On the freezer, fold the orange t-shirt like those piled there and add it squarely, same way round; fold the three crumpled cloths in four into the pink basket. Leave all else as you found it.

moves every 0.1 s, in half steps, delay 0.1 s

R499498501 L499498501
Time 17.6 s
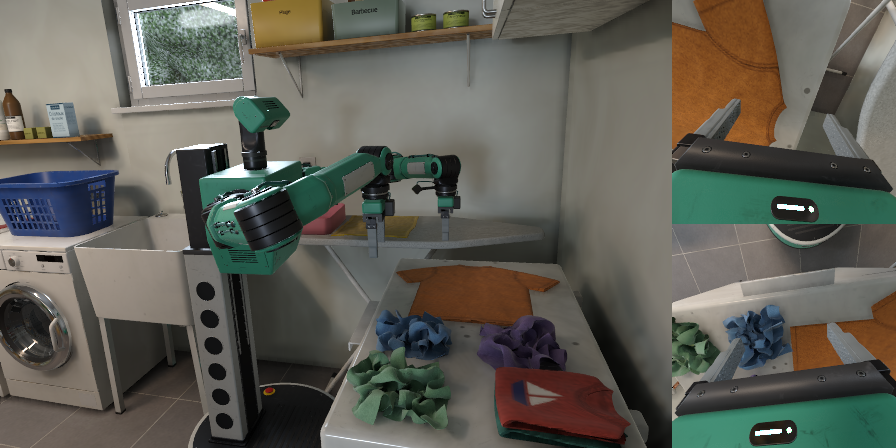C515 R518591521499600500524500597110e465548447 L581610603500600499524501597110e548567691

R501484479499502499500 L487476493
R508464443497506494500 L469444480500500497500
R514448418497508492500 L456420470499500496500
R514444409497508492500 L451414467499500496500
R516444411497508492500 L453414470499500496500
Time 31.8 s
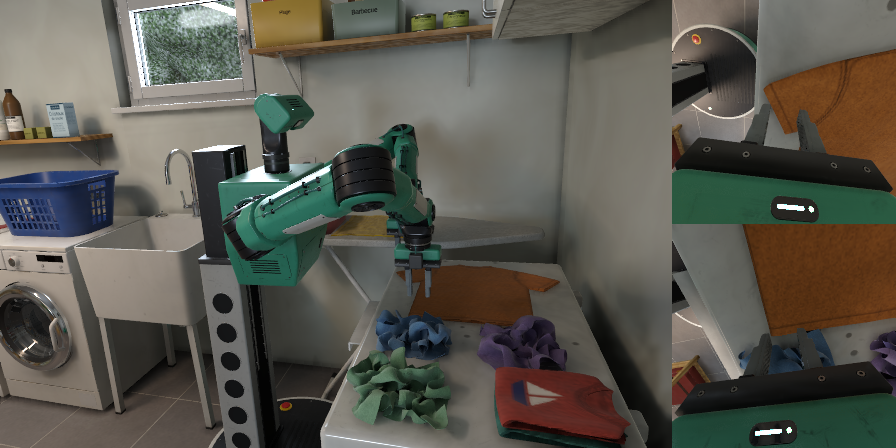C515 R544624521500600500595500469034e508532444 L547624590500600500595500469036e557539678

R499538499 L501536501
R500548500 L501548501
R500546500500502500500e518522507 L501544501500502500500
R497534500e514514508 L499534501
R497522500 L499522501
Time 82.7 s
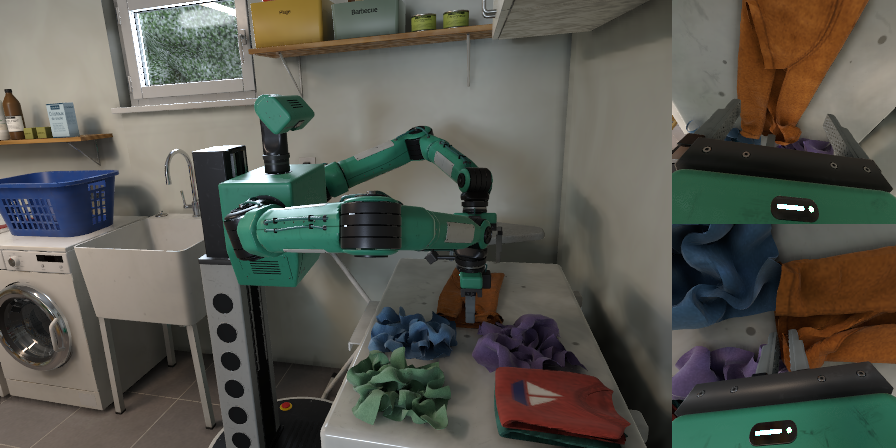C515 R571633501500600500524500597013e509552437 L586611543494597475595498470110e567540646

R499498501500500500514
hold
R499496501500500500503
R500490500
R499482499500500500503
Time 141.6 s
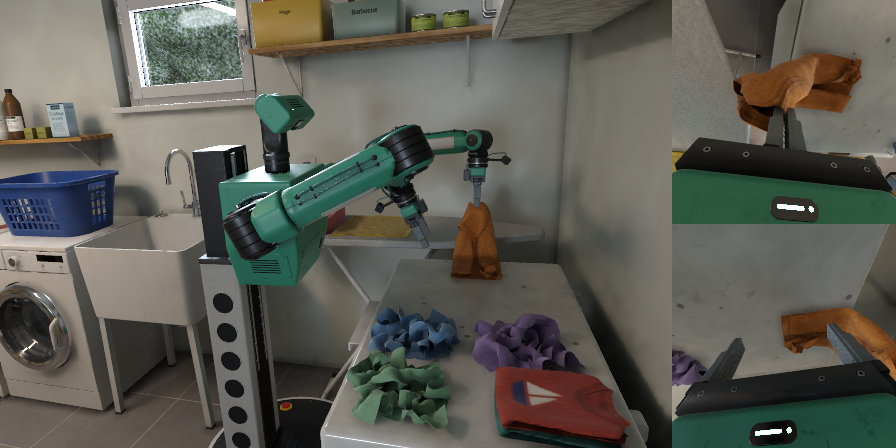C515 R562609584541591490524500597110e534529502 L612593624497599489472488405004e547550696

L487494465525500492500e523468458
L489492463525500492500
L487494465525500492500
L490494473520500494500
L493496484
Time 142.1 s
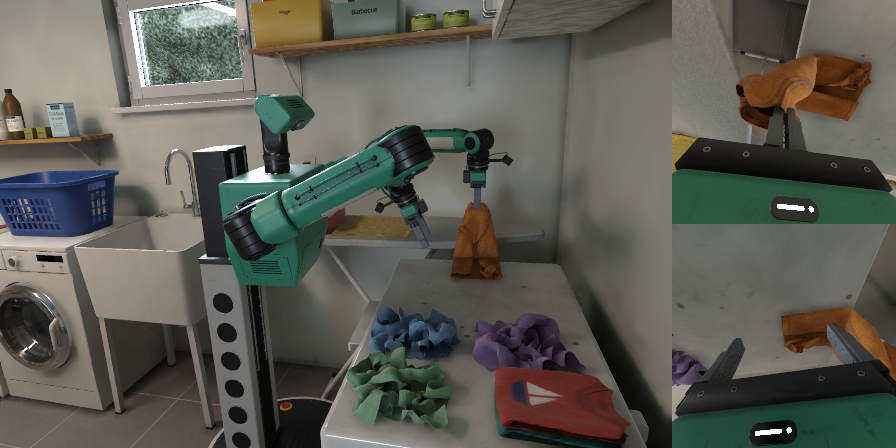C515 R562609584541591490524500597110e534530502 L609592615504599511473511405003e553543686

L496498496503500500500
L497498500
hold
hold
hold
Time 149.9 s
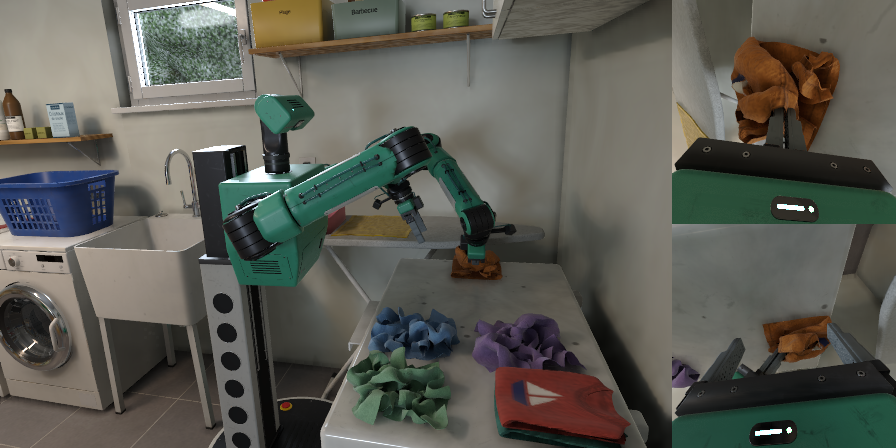C515 R562609597541591490524500597110e535531515 L598627581517579559478562424003e570546632

L496500493
L496498493500500500510
L494492489
L494484483e497492483
L493478479e496486479
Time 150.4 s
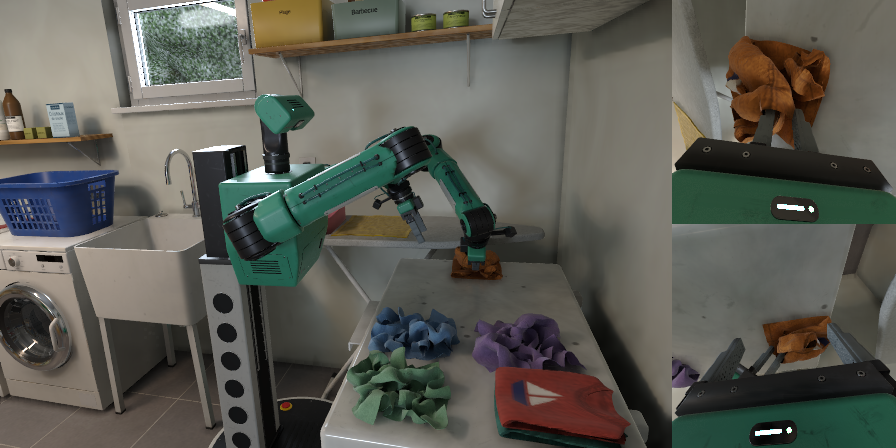C515 R562609597541591490524500597110e535531515 L598627579517579559478562424023e571546630

L493478479500500500504e497490480
L493478479e499496484
L494476480497500500520
L500466492489500503500
L506456506479500504520
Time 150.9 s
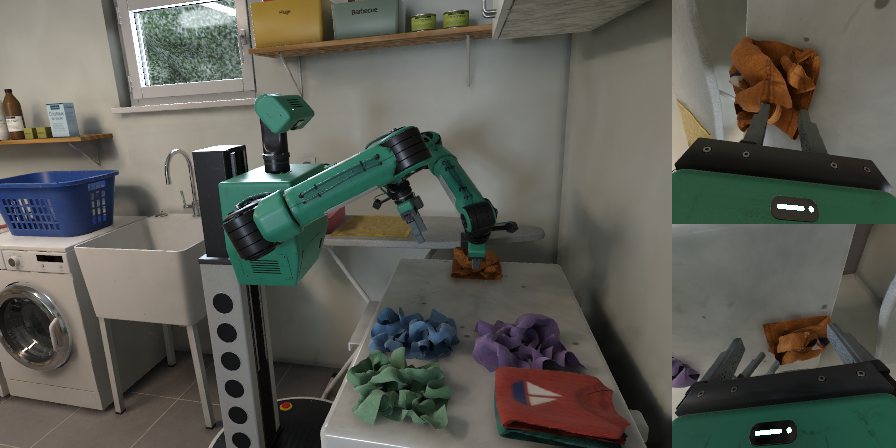C515 R562609597541591490524500597110e535531515 L597622574517579559478561424047e570543627

L510450513473500507500
L510448513472500508520
L508448511472500508500
L508450511473500507508e489488562
L511460520472500508500e487496566
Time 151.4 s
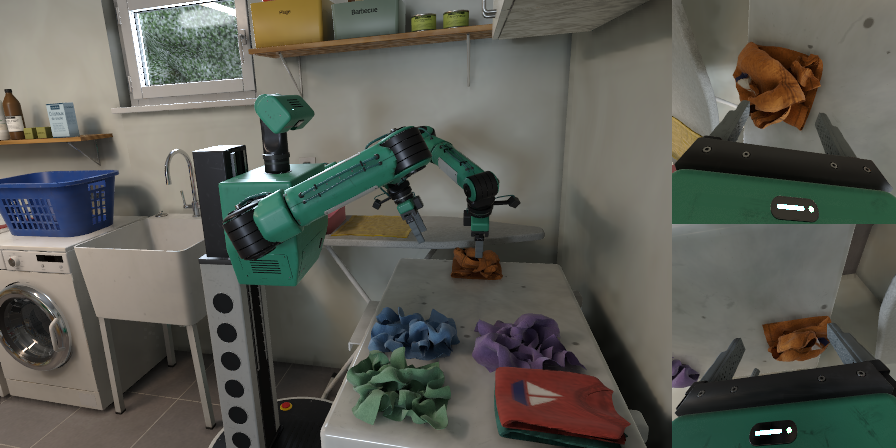C515 R562609597541591490524500597110e535531515 L599610576511591539474541412087e568539643

L516472530470500510507e487508575
L517480537469500508500
L517480537469500508507
L516480535470500507500
L514480531472500508500
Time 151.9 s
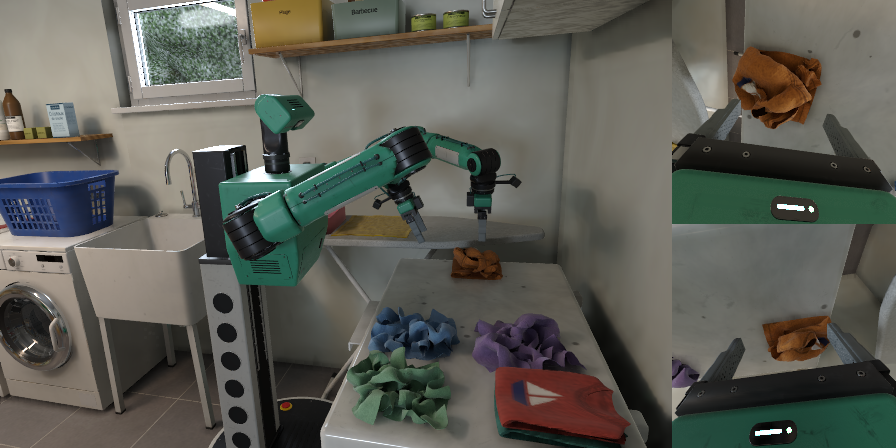C515 R562609597541591490524500597110e535531515 L604602584504599513472514405110e564541662

L508486520483500506500
hold
hold
hold
R511500497507512504491 L508500506497496503500
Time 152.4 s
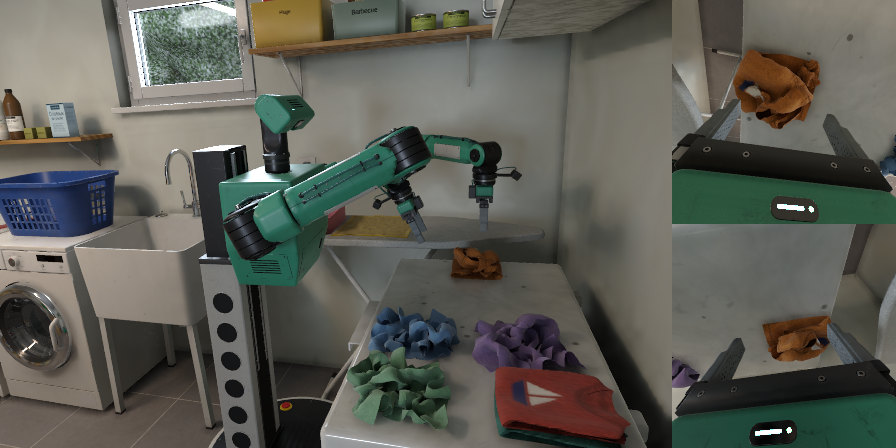C515 R562609597541591490524500597110e535531514 L606600589500600500472500404110e562544671

R527502496514524508482 L520502514497492506500
R537502494518530510500 L527504518496490507500
R535502493518530510491 L524504516496492507500
R533502493518530510500 L524502516494492506500e501508501
R531502494518530510490 L523502517497492506500
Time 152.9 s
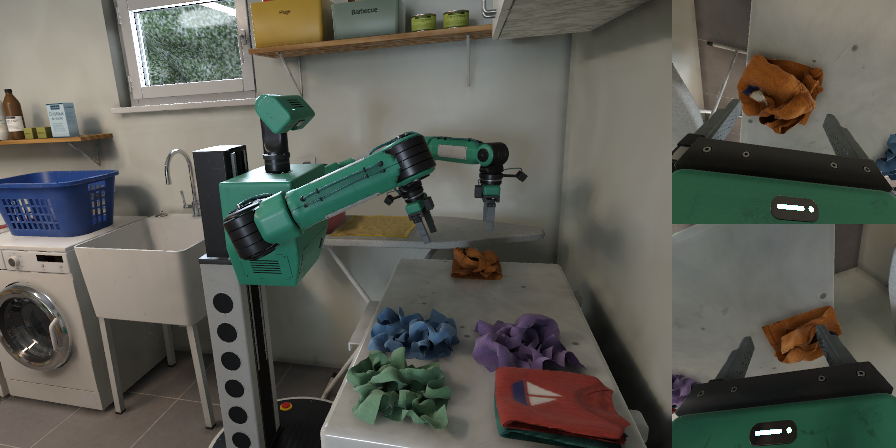C515 R569610596533594493542492590083e537536511 L611601592495600497477496403110e562547672

R534502494518530510500 L523502517497492506500
R534502494518530510491 L524504516496492507500
R534502494518530510500 L525504517496490507500
R534500494518530510491 L525504517496490507500
R534500494517528508500 L524502516494492506500
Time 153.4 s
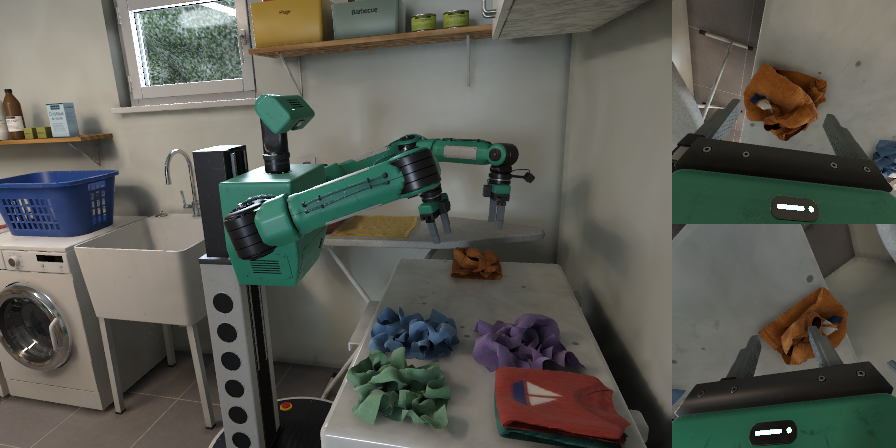C515 R578610595523597501566483573064e539542507 L618602597489599492486491401110e563549672

R534500494517528508490 L524502516494492506500
R534502497518530510500 L523502517497492506500
R531500497518528510500 L521502516497492506500
R518500496511518506500 L514502508
hold
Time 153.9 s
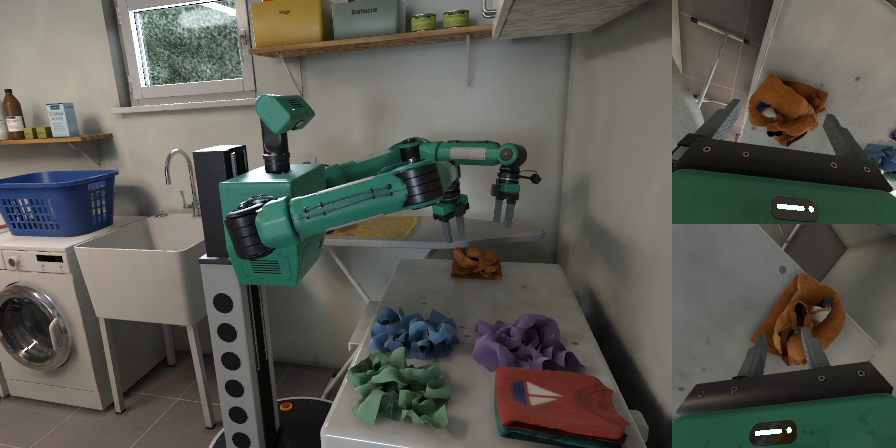C515 R587611595516598512584480550045e541549503 L625603601484598487494486401110e564552671

hold
hold
R499498499
hold
R499506496499500501495
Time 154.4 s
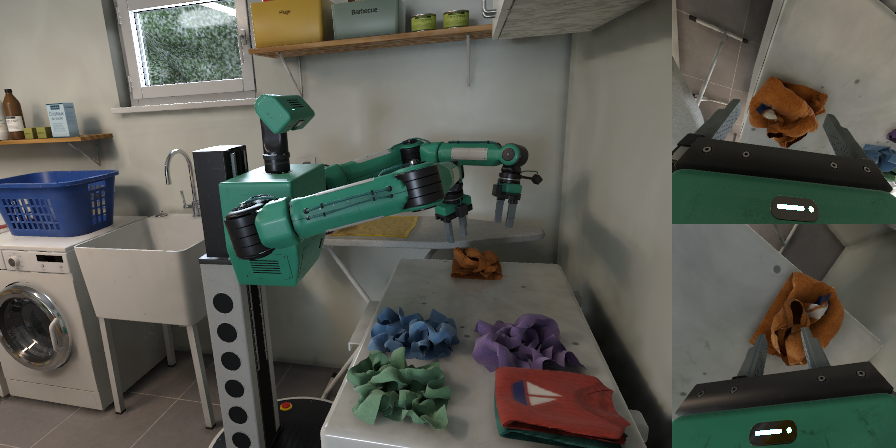C515 R588611594516598513586480547045e541549503 L626604602484598487494486401110e564552671

R499516490494500506500
R499524487493500510494
R499528484492500511500
R499528487492500508500
R497522494
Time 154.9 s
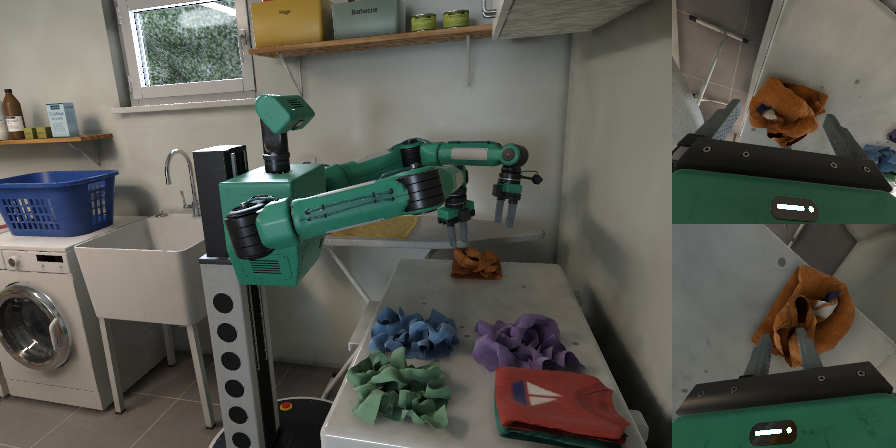C515 R589616592510599508587487548034e542552505 L626604602484598487494486401110e564552671

R497518497
R497518497
R497520497
R497518500
R497514500
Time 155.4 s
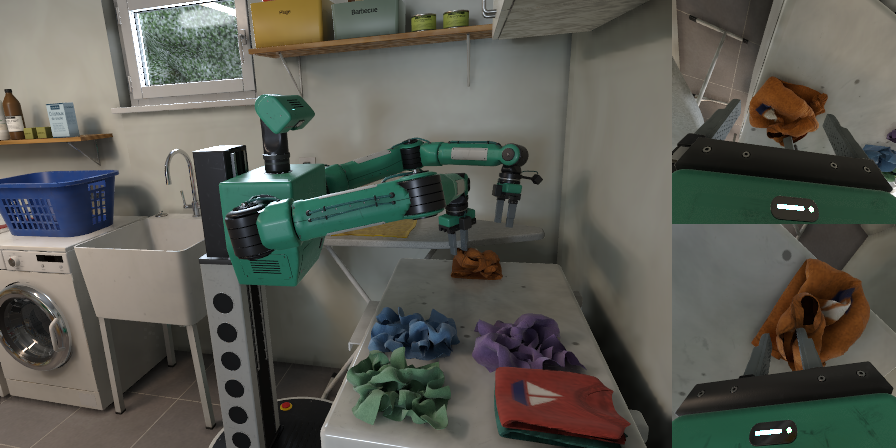C515 R589622591508599506587490548034e542555506 L626604602484598487494486401110e564552671

hold
hold
R499496499500500500489
hold
hold
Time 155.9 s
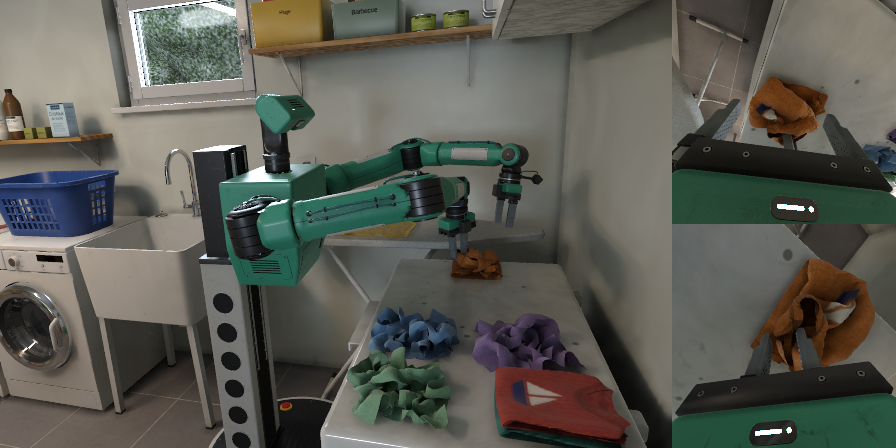C515 R589624591508599506587490548023e543556506 L626604602484598487494486401110e564552671

hold
R496498499500500500490
hold
R499498499500500500497
R499498499
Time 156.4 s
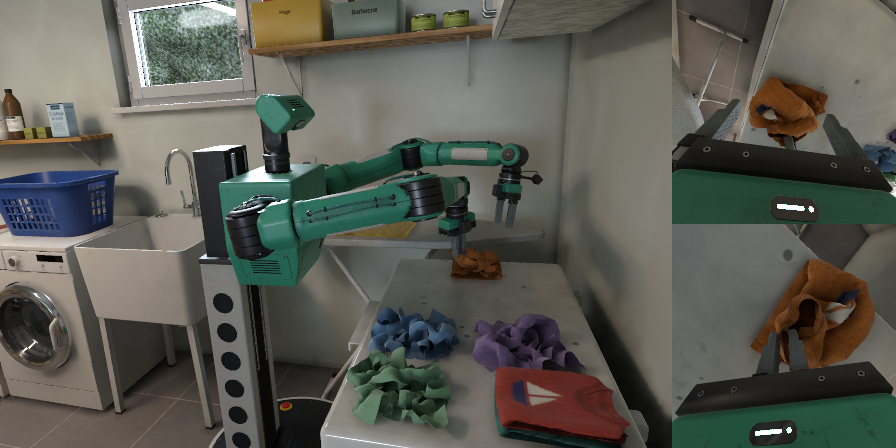C515 R588624591508599506587490548009e543556506 L626604602484598487494486401110e564552671

hold
R496498499501500499495
R497498497501500499495
hold
R499498499
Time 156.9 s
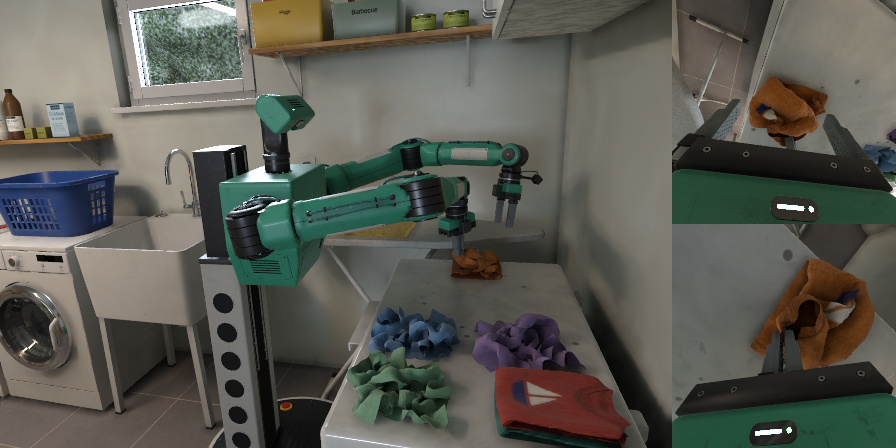C515 R588624591508599507587489548004e543556506 L626604602484598487494486401110e564552671

hold
R497498500500500500490
hold
hold
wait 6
R494490492506492494500
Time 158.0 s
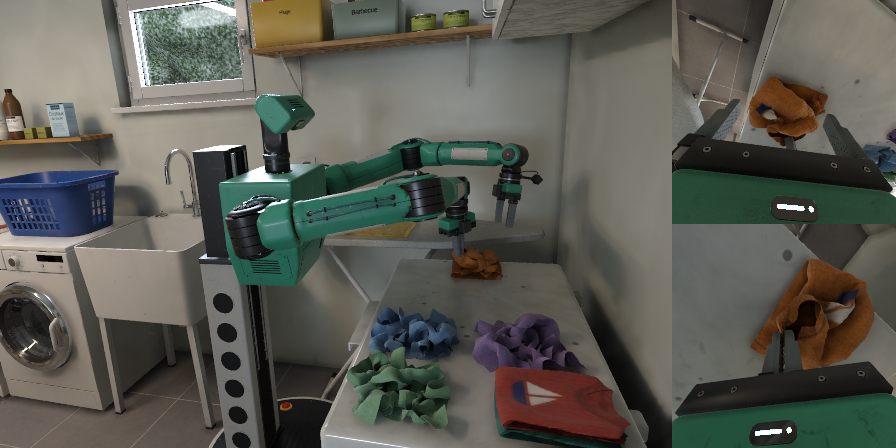C515 R589624591508599506587490548003e543556506 L626604602484598487494486401110e564552671

R489482486511484489500
R487478482514480486500e493486448
R487478482513480484500e492490449
R487478484513480484500 Le501494493
R486480486514480486500
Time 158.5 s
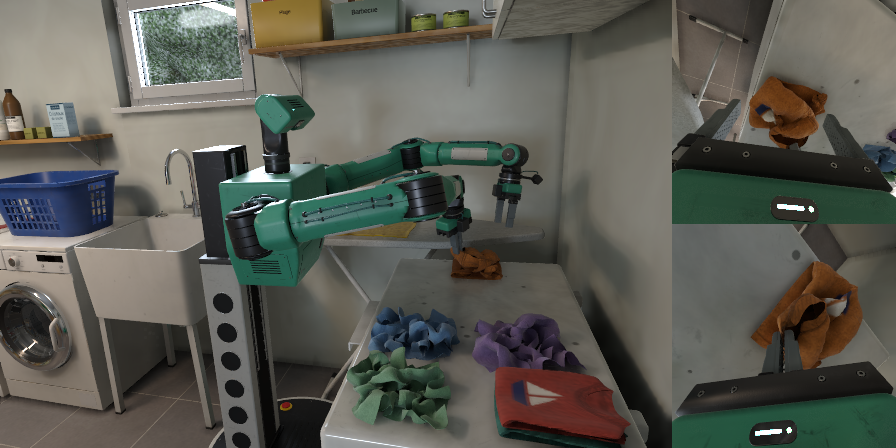C515 R586620588517597518577476559003e541553496 L626604602484598487494486401110e564552671

R486480483514478486500
R487482482513478484500
R489488480511478483500
R487498479511478483500
R486504477511476483500
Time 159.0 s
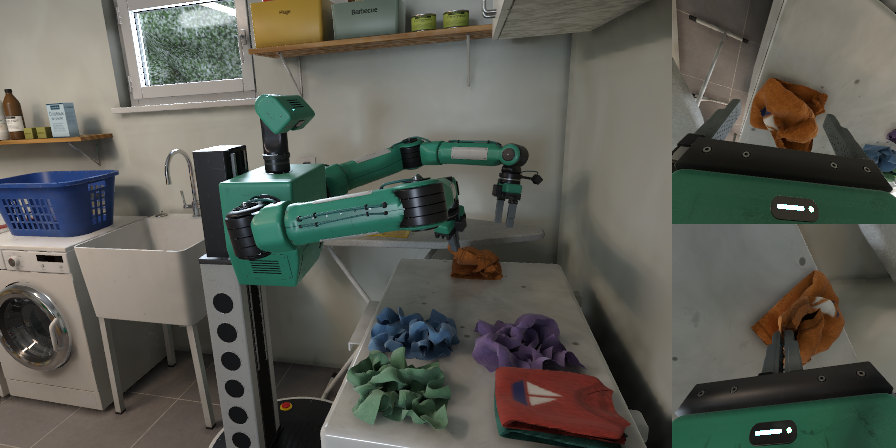C515 R583617584525591532560459569003e538554481 L626604602484598487494486401110e564551670

R487504476510476482500
R487504476510476482500
R487504476511476480500
R487502476511476480500
R487502479510478482500
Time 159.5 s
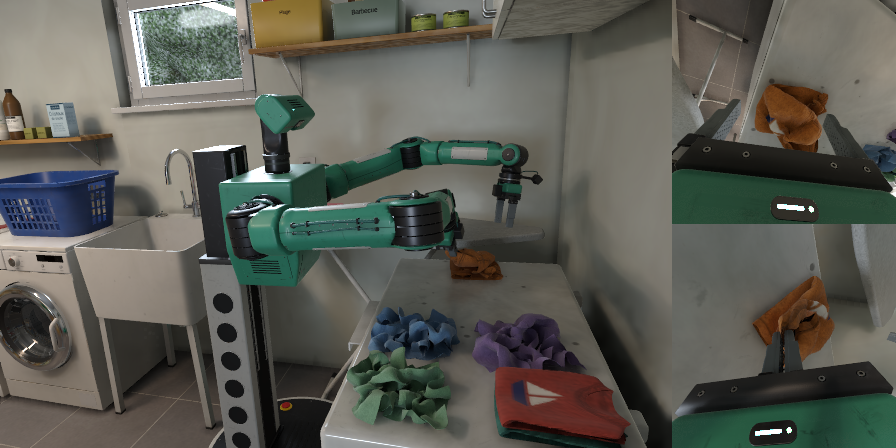C515 R581618578531583547536444574003e533560467 L626604602484598487494486401110e564551670

R492500486506486489500
hold
R497500500
hold
hold
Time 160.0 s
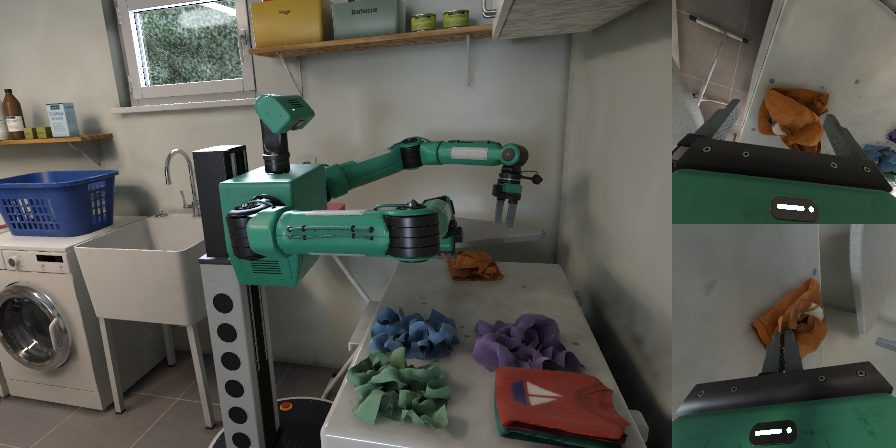C515 R580619576532579552527440575003e530563461 L626604602484598487494486401110e564551671

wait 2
L479500476503504500500
L462502453506508497495
L453502439508510497500
L453502439507510499497
L455502441507510499500e510488465
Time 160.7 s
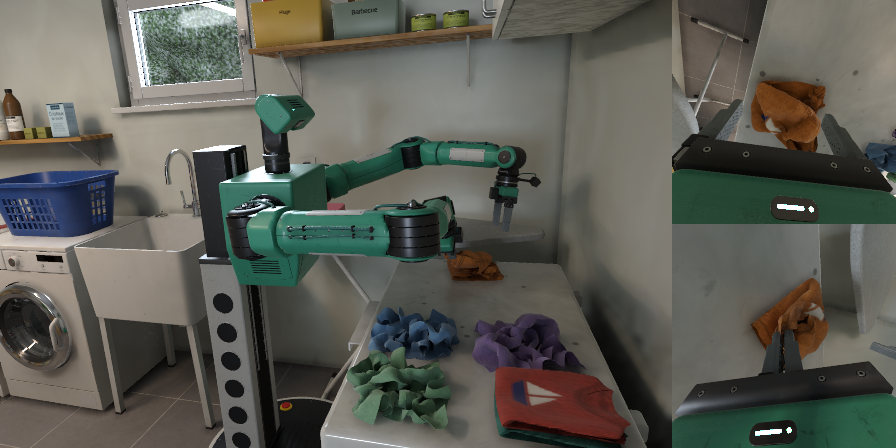C515 R580619576532579552527440575003e530563461 L620604594485598491490489401105e565550668

L455504443507510499500
L453502442507510499500
L458504446506510497500
L472502466
L487500487501502499497
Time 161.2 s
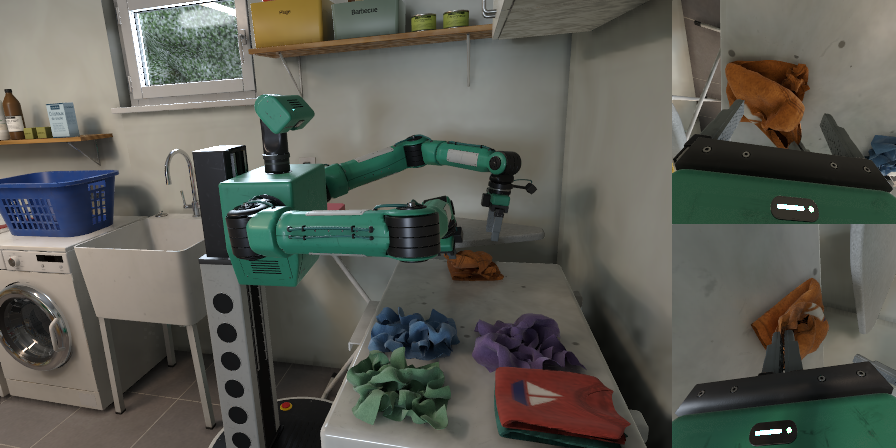C515 R580619576532579552527440575003e530563461 L609606580486599498481496402101e567548660

L497498500
hold
hold
hold
R497498500499498487500 L483506503504500510484
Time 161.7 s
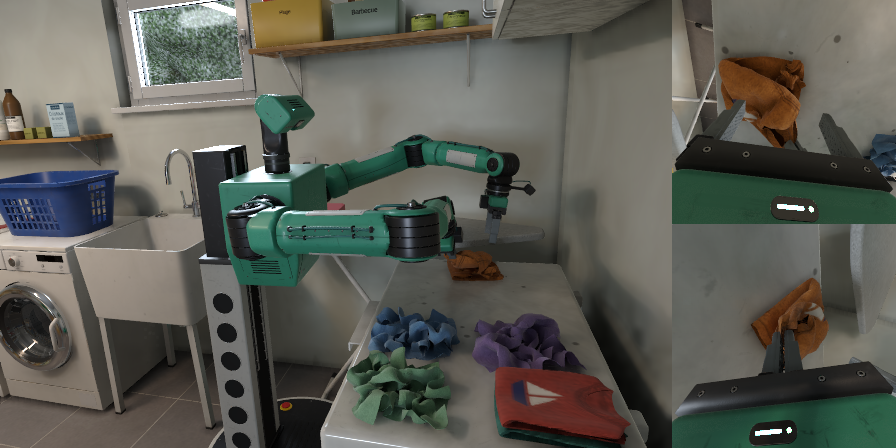C515 R580619576532579552527440575003e530563461 L608606578486599499480496402098e567548659

R497498500496498476500 L467514504508500520468
R499498499493500470500 L462518504508500525500e510512476
R499498499493500470500 L462516504508502525484
R497498500494500472500e501502501 L460518506510502524500
R497498500494500475500 L463518506510500524500
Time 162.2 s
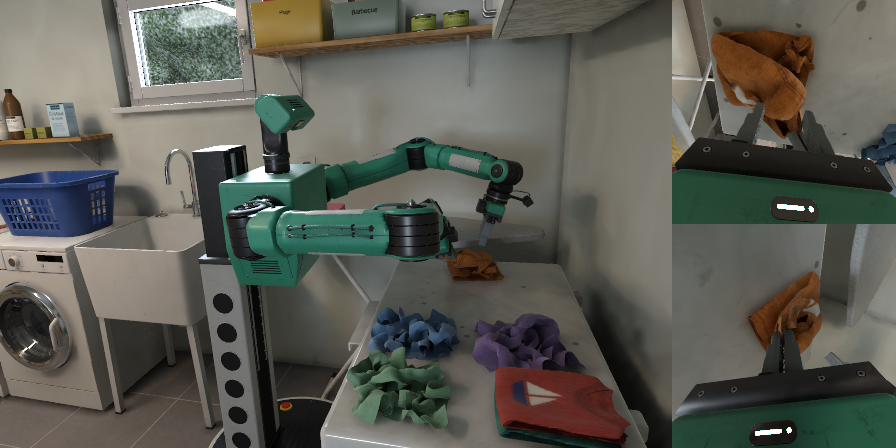C515 R580619576548573549513439578003e530563461 L600610579469595506479499402050e568550656

R497496500496500484500 L473520504
R496498501499500493500 L483522503503500506500
R497498500 L487524501
L489524503
L489524503
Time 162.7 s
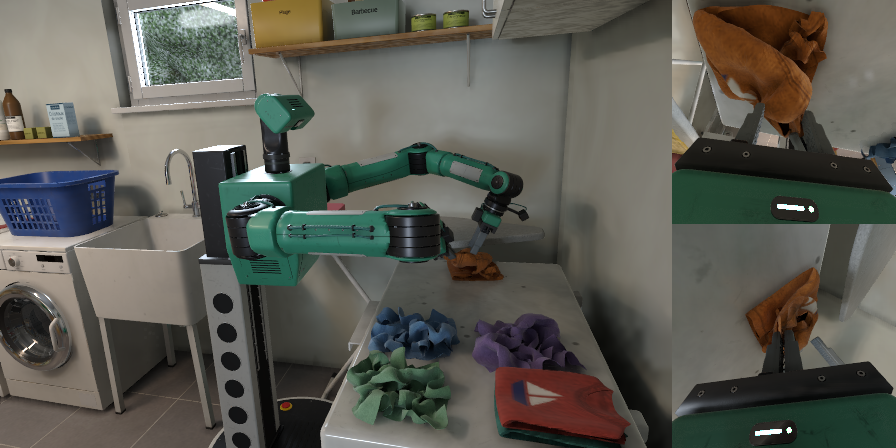C515 R580619576555569547508440579003e531564461 L595616580460591510479501402050e570554655

L489524503
L489524500
L490520501e500506500
L493512501
hold
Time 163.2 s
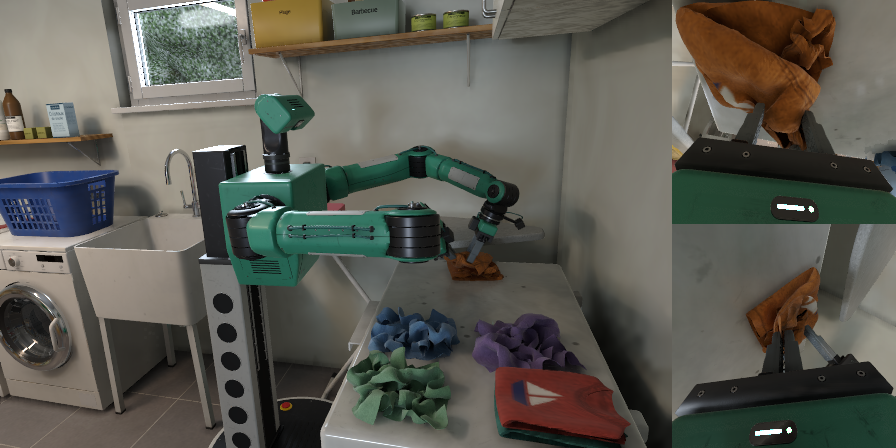C515 R580619576555569547508440579003e531564461 L593623581460591510479501402050e570557656

hold
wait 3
R499498501
hold
hold
hold
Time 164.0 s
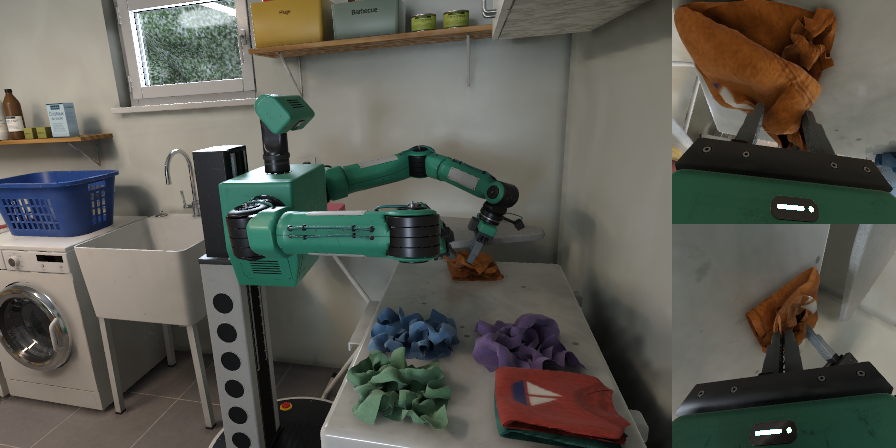C515 R580619576555569547508440579003e531564461 L593623581460591510479501402050e570557656

L497498500500500500490
L497500500500500500490
R497498500 L497500500500500500497
hold
hold
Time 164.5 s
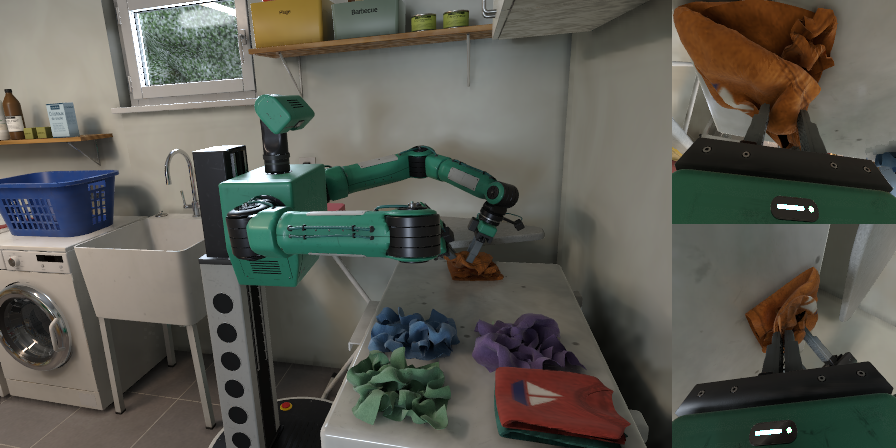C515 R580619576555569547508440579003e531564461 L593623581460591510479501402037e570557656

hold
L499498499500500500490
L499498499500500500490
L496498499500500500497
hold
L497498500
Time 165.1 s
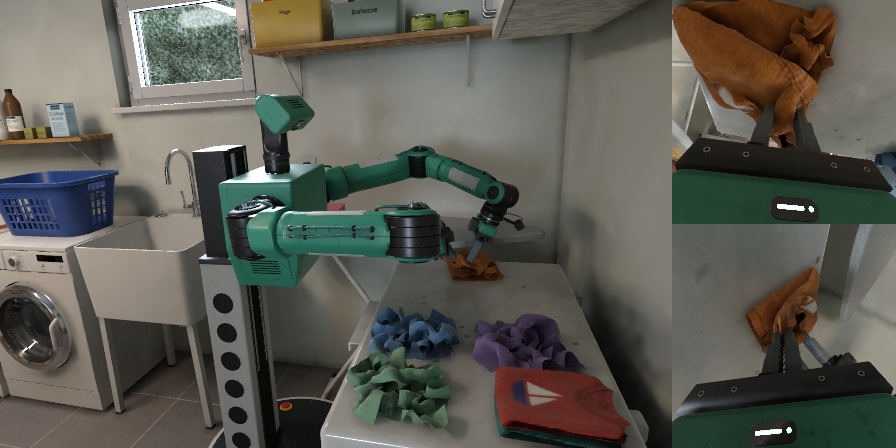C515 R580619576555569547508440579003e531564461 L593623581460591510479501402027e570557656

hold
hold
hold
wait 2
L497498500501500499490
L497498500501500499490
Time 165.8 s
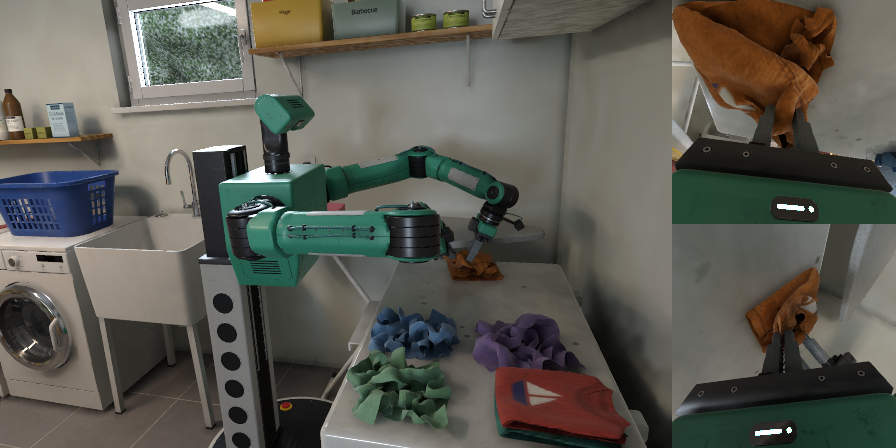C515 R580619576555569547508440579003e531564461 L593623581460591510479501402024e570557656

L497498500499500499497
hold
L499500499500500500500
hold
L497498500500500500494
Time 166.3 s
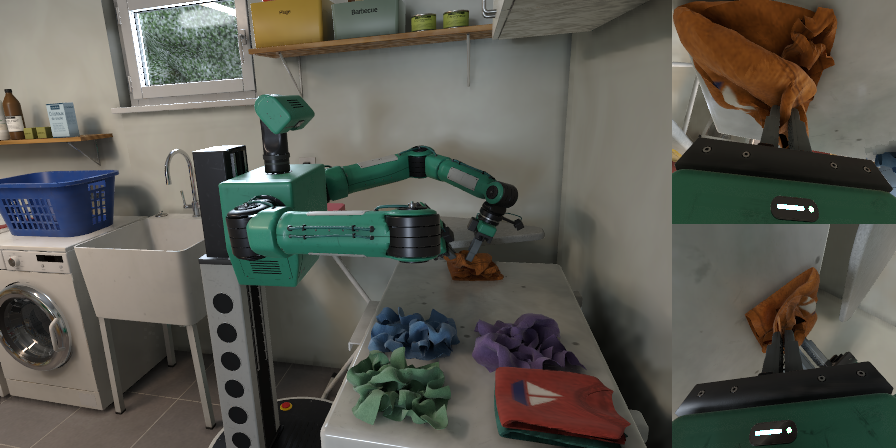C515 R580619576555569547508440579003e531564461 L593623581460591509480501402012e570557657

L497498500500500500494
hold
hold
hold
hold
hold
L497498500
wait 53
R497496500 L503494497501486499500
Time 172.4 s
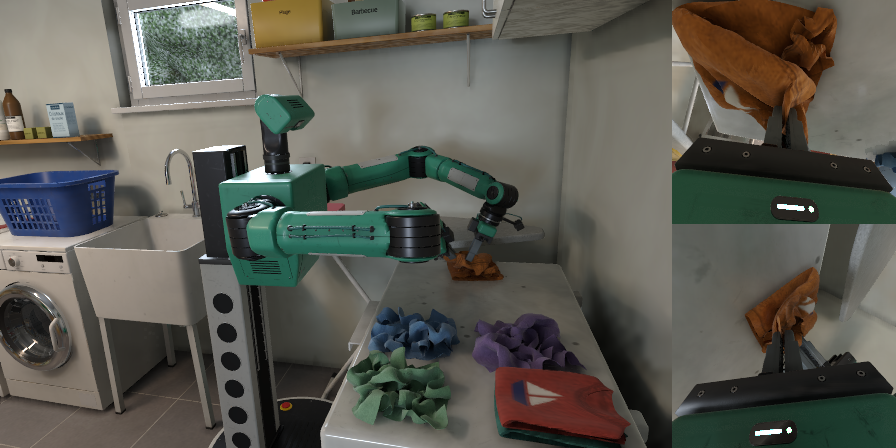C515 R580619576555569547508440579003e531564461 L593623581460591509479501402006e570557657

L507488496503472500500
R494496500 L511486494504466501500
R494496500 L511486494506466500500e500496497
L510486493504466499500e500490497
R497496500 L510486493504466499500e499494501
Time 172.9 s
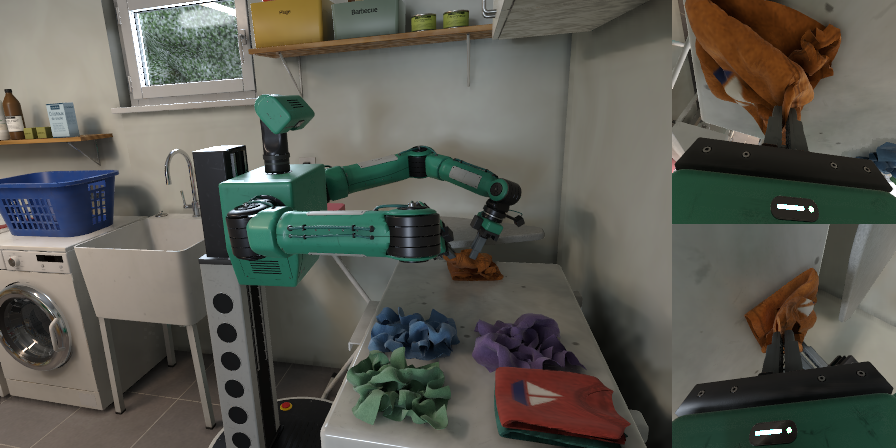C515 R579618576555569547508440579003e531564461 L595621580458591503501504400006e569557657

R496496501 L511486494503466500500e500496500
R494496500 L511486494504466501500
R494496500 L513486493506466500500
R494496500 L513486493504466499500
R493496501 L514486494504464499500
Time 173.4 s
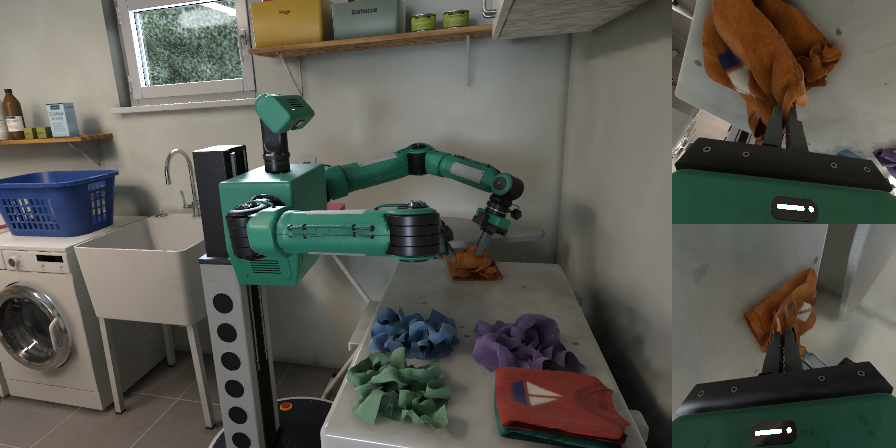C515 R579618576555569547508440579003e531563462 L598618578458591494531508405006e569555658

L514486494504464499500e499488499
R492496503499496504500 L517488492508466497500e501486487
R490496501500494508500 L520492489513468499500e503490480
R490496501500492511500 L521494487516466499500e504492476
R489498503500492511500 L521494487517466497500e504490473
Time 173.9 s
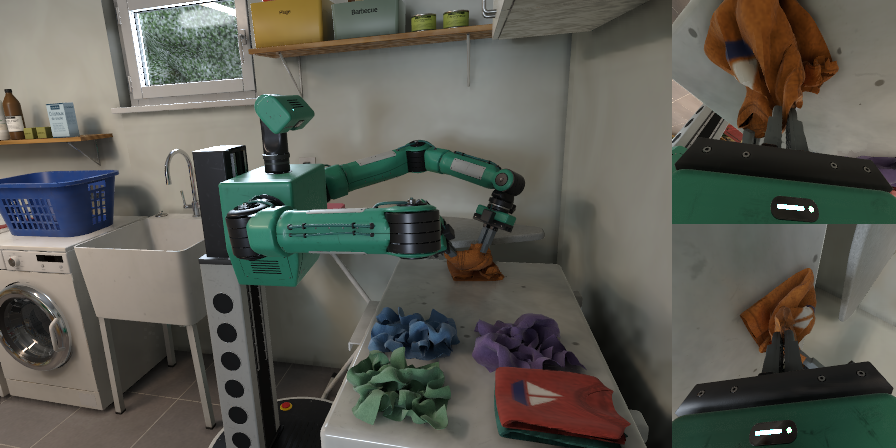C515 R580617576554570547508440580003e531562462 L601616576461591488557514419006e568552658

R487496504500490511500 L523494486516466496500e506488469
R486496506500490511500 L524494487516466496500
R486498506499490513500 L524494487516466496500
R484498507499490513500 L524496487516466496500
R489496503500492511500 L521496487514466497490
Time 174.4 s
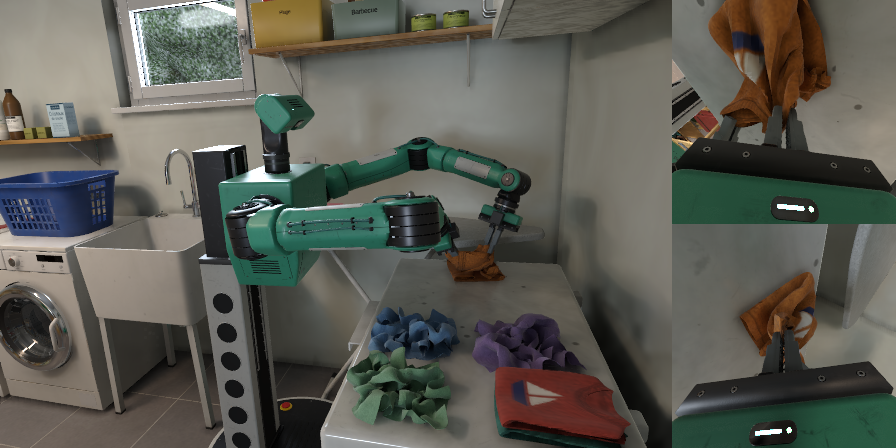C515 R581617576545575548510442581003e531558463 L605616573463592491577525442006e569549652

R487496504500492511500 L523494486516466496500
R487496504500490511500 L523494486514466494500e503488466
R483496506500490511500 L524494487514468494500
R480496508 L520494492507478493500
L516496493503490492500
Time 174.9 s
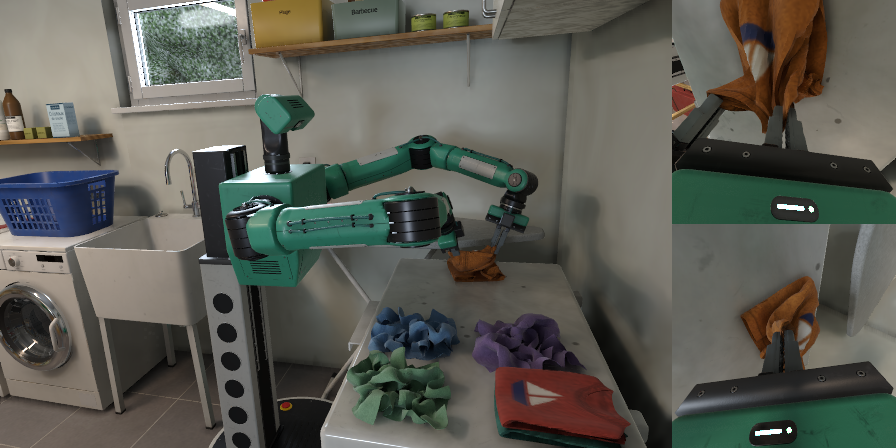C515 R582616575538579549511444582003e531557463 L608615571463593494589533469005e570547645

R477500511503492506500
R476500510
L514496497
L511496497
R477500511 L504500499
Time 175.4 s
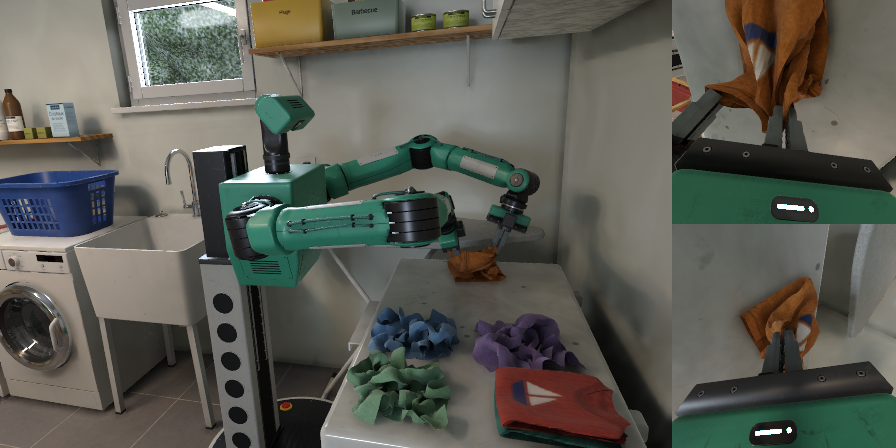C515 R583616575537579549511444582003e531557463 L609615570464593496590534473005e570547644

R479504510 L497504500
R483506508501494504500 L494506500
R484506507 L494508500
R486508506 L497514500
R486510503 L501520499
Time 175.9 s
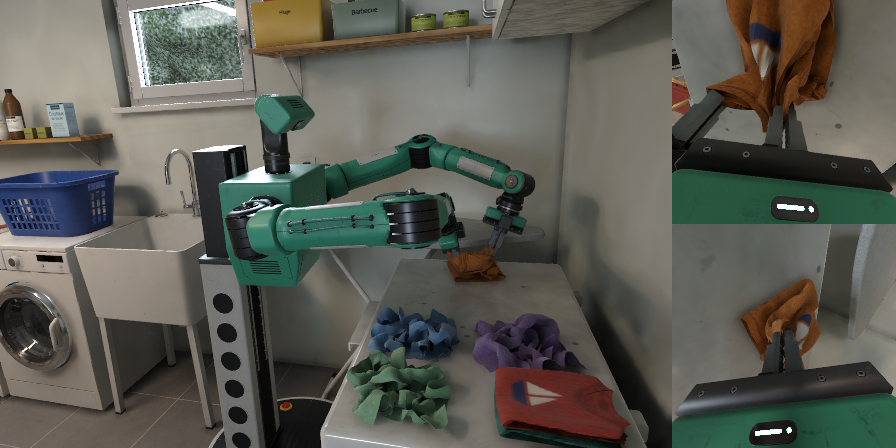C515 R582617576536579550511444582003e531557463 L606617571465594495591532473005e569547647

R487512501 L504524496
R487512501 L504524493499498496510e504510490
L504514496499498496506
L500504497500500497507
hold
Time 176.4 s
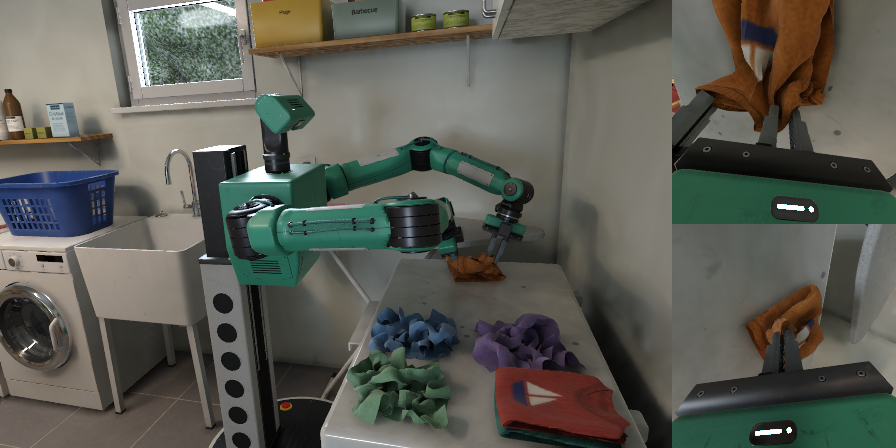C515 R581620576534579551510443582003e531559463 L607623570466594494591531474011e570549647

hold
hold
L497498500500500500511
hold
L497496500500500500506
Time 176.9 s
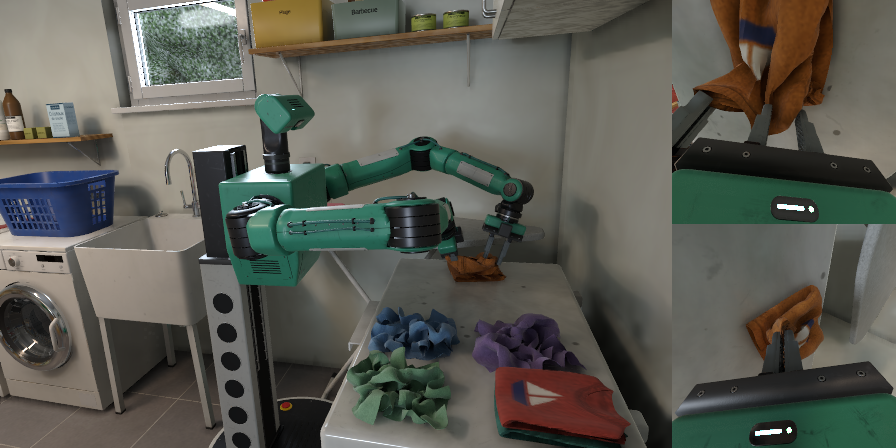C515 R581620576534579551510443582003e531559463 L607623570467594494592531474033e570549647

L500480500
L503464500500500500505
L506454500
L504454499500500497533
L499456496504502487500e492466492
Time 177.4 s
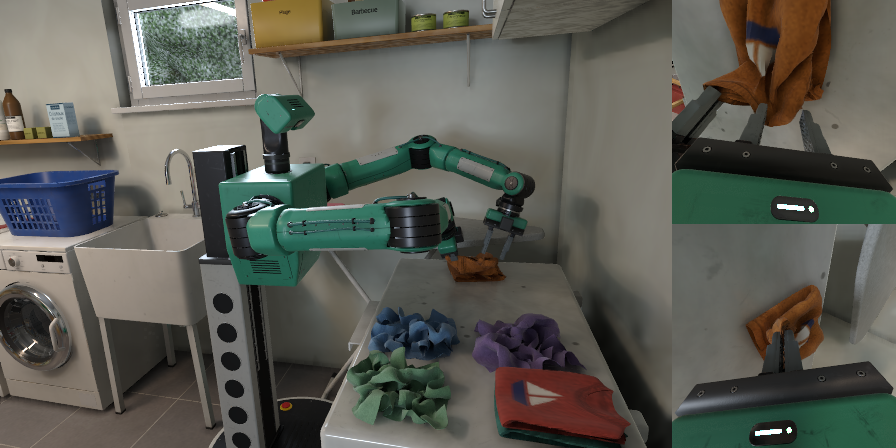C515 R581620576534579551510443582003e531559463 L608617571467594494592531474044e570547647

L492460492510504479540
L489460486513504473533
L489464486511504475500
L492478492508502483500
hold
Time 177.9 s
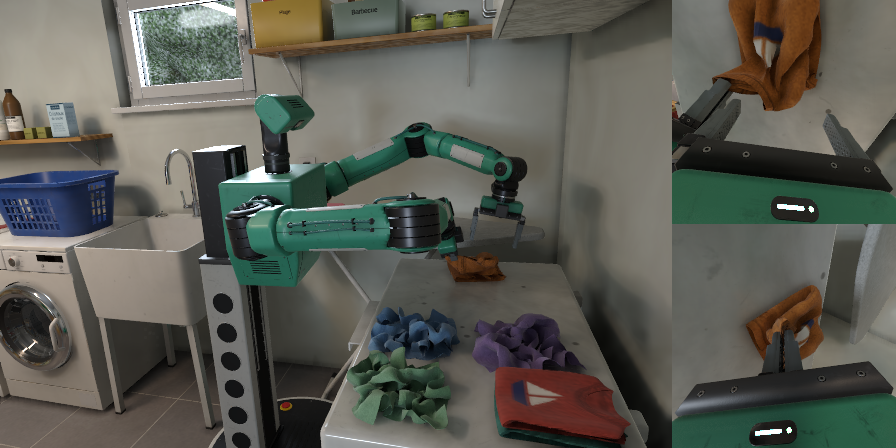C515 R581620576534579551510443582003e531559463 L606607568484599502595516473110e566536646

L499498501
hold
hold
hold
hold
L499512487499500499481
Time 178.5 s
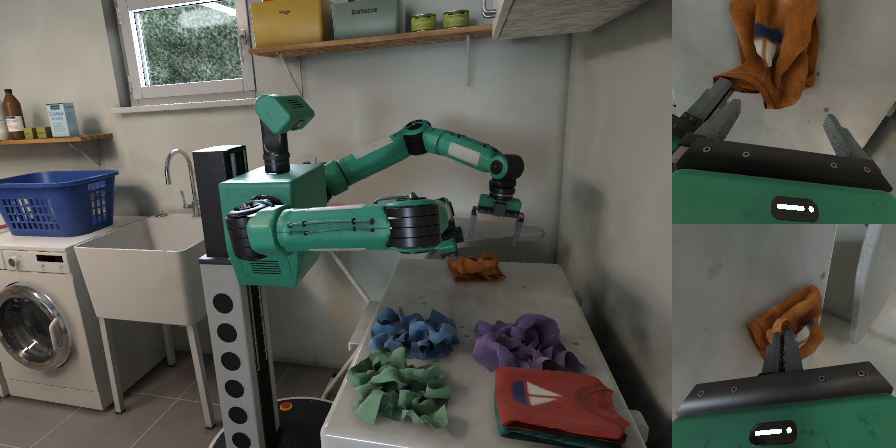C515 R581620576534579551510443582003e531559463 L606606568486599504595514473110e566535645

L497526475499500496462
L496534467499500496500e508512469
L496534467499500496468
L496532467499500493500
L496530473
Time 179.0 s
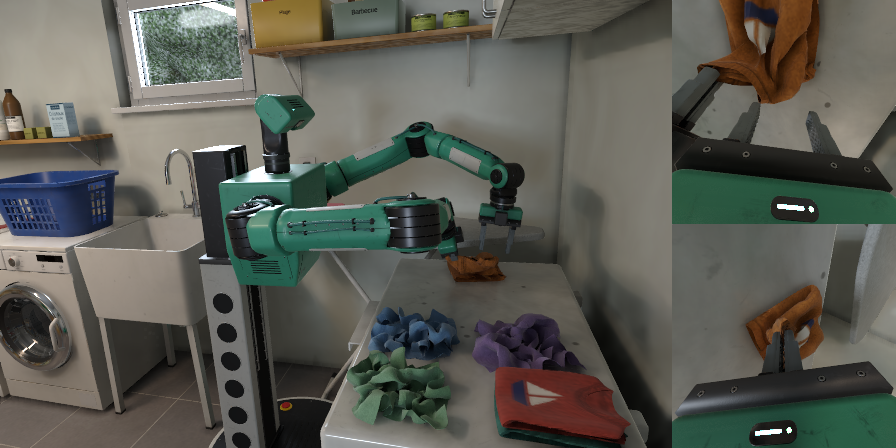C515 R581620576534579551510443582003e531559463 L606612562489599503596511473052e567536641

L496518482
hold
hold
hold
hold
hold
